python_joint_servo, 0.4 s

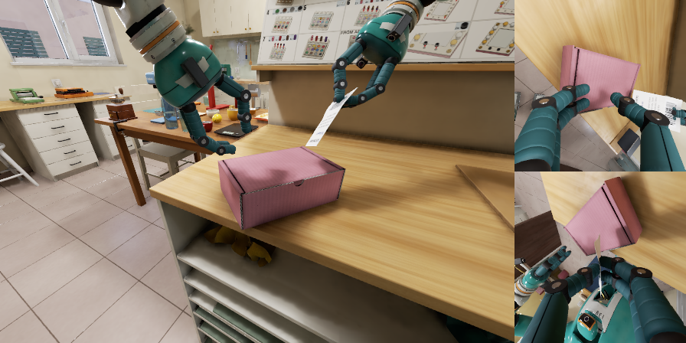R joints 84 64 -72 60 -46 90 -58, 526 -260 1022, -18 62 -76, -37 -76 -53, 0, tips 0 -8 145, 12 6 146, -12 6 145. L joints 111 40 -107 91 -64 28 -9, 521 -57 968, 20 -53 -82, 29 -77 57, 29, tips 0 24 146, 12 -23 147, -12 -23 147. Torso joints 484. Base. Head -13 28. Camera 197 -21 1068, 86 -20 -47, -23 -97 0
right.servo_j([1.462, 1.115, -1.249, 1.048, -0.797, 1.576, -1.011])
right.gripper.move(0.000)
right.move_thumb(0.000, -0.008, 0.145)
right.move_index(0.012, 0.006, 0.146)
right.move_middle(-0.012, 0.006, 0.145)
left.servo_j([1.935, 0.695, -1.871, 1.580, -1.123, 0.493, -0.152])
left.gripper.move(0.029)
left.move_thumb(0.000, 0.024, 0.146)
left.move_index(0.012, -0.023, 0.147)
left.move_middle(-0.012, -0.023, 0.147)
torso.move(0.484)
base.move(0.000, 0.000, 0.000)
head.move(-0.228, 0.488)

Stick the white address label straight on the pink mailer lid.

right.servo_j([1.373, 1.010, -1.119, 1.015, -0.761, 1.487, -1.509])
right.move_thumb(0.000, 0.000, 0.142)
right.move_index(0.012, 0.000, 0.144)
right.move_middle(-0.012, 0.001, 0.143)
left.servo_j([1.934, 0.696, -1.870, 1.580, -1.122, 0.493, -0.154])
head.move(-0.227, 0.488)
